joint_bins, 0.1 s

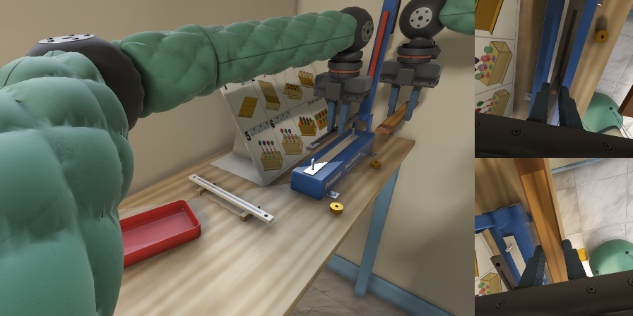R joints 109 42 -108 88 103 -85 93, 877 -268 141, 0 0 -100, -77 -64 0, 27. L joints 95 13 -89 76 93 -93 13, 872 -106 123, 0 0 -100, -77 -64 0, 15. Torso joints 454. Camera 304 197 369, 88 -10 -47, -13 -99 -5

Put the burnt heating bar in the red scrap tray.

128 128 128 128 128 128 128 0 128 136 128 138 128 128 127 0 128
